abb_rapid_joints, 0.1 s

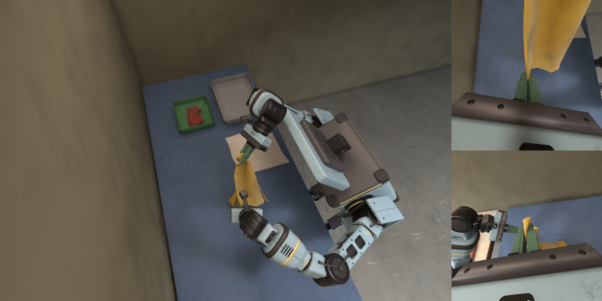R joints 157 22 -63 86 -95 91 -119, 532 -39 1290, 69 37 -63, 27 -93 -26, 4. L joints 144 29 -79 72 126 -86 -55, 574 77 1125, 0 -61 -79, -96 23 -18, 3. Torso joints 306. Base. Camera 716 482 2179, -13 -54 -83, -96 29 -4
T_ROB_R: MoveAbsJ [156.5,21.8,-63.2,86.4,-94.7,90.8,-118.8], vmax, fine, tool0;
T_ROB_R: g_MoveTo 4.5;
T_ROB_L: MoveAbsJ [144.4,28.7,-79.2,71.5,126.2,-86.0,-54.8], vmax, fine, tool0;
T_ROB_L: g_MoveTo 2.6;
Set_torso [306.2];
Set_base [0.0,0.0,0.0];

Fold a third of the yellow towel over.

T_ROB_R: MoveAbsJ [157.4,21.1,-64.6,84.4,-96.2,92.5,-110.7], vmax, fine, tool0;
T_ROB_R: g_MoveTo 0.0;
T_ROB_L: MoveAbsJ [148.3,28.6,-82.1,71.6,124.2,-85.2,-53.5], vmax, fine, tool0;
T_ROB_L: g_MoveTo 0.4;
